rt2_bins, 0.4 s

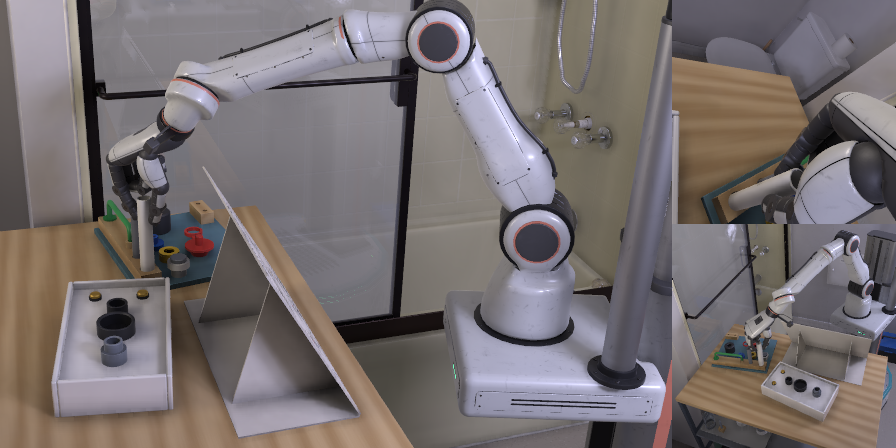R 742 -164 152, -6 -11 -99, 88 -47 0, 8, tips 22 44 176, 22 85 178, 9 62 100, -14 57 90, -30 56 80. Base. Camera 402 1439 886, -1 -91 -42, -100 -1 4

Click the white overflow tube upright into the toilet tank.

0 130 159 173 128 128 128 255 128 128 128 128 128 128 128 128 124 128 129 124 128 129 125 128 128 128
